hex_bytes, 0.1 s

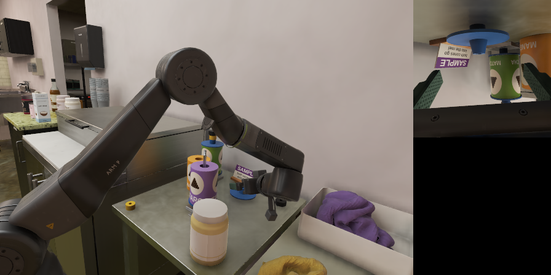R 162 360 736, -24 42 87, -96 3 -28, 110. Base. Camera 438, 1 26 97, 100 -4 0

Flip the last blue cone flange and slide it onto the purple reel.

8177F98228237D9838000800800800
